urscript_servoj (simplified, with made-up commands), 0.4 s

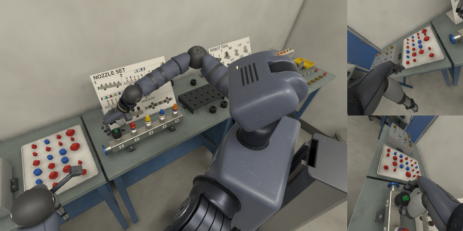R joints 107 17 -110 92 83 -44 41, 569 56 125, -1 0 -100, 75 66 0, 33, tips 14 22 124, 24 70 126, 5 70 125, -10 41 57, -22 41 52. L joints 23 64 4 121 63 -93 26, 471 389 168, 0 0 -100, -100 0 0, 96, tips 15 12 123, 21 -106 124, 4 -106 125, -13 -107 122, -28 -104 102. Torso joints 645. Base. Camera 56 359 761, 39 -60 -70, -83 -56 1
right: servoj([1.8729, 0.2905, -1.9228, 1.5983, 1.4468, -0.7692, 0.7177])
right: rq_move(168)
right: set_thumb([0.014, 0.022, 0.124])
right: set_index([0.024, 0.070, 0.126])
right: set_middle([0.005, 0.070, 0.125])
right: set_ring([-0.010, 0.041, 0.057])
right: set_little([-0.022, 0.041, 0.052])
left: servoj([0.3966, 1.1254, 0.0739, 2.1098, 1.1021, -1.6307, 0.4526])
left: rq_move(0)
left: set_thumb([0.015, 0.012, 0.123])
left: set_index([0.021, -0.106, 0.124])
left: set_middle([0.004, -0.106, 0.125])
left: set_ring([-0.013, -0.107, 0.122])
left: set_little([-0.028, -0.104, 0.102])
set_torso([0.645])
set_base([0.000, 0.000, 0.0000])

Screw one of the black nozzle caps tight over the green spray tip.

right: servoj([1.8965, 0.1167, -1.9191, 1.5899, 1.2220, -1.2196, 1.6020])
right: rq_move(207)
right: set_thumb([0.018, 0.041, 0.120])
right: set_index([0.022, 0.057, 0.123])
right: set_middle([0.006, 0.061, 0.122])
right: set_ring([-0.010, 0.043, 0.056])
right: set_little([-0.021, 0.041, 0.052])
left: servoj([0.3911, 1.1254, 0.0786, 2.1102, 1.1022, -1.6284, 0.4512])
set_base([0.000, 0.000, -0.0003])
